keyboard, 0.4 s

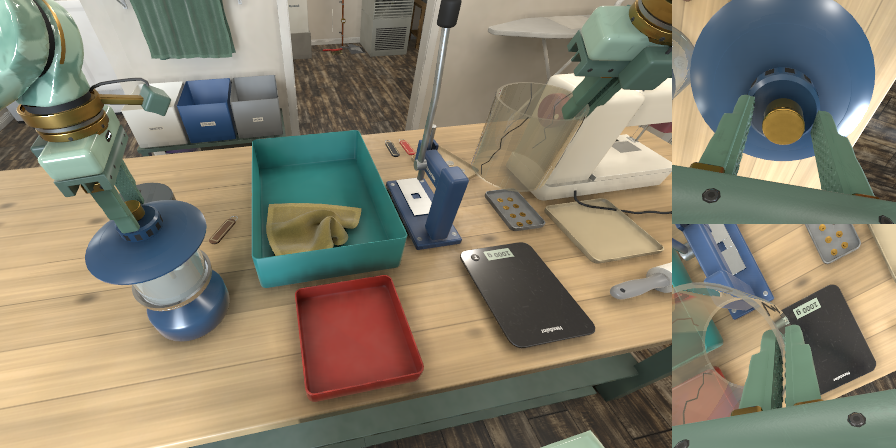R 319 190 396, 4 92 40, 100 -1 -8, 5. L -278 289 307, 0 100 0, 30 0 -96, 44. Base. Head -14 46. Camera 553, 0 72 70, 100 0 0

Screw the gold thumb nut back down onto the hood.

R> a5 f3 s2 q1 x5 L> a1 r6 z3
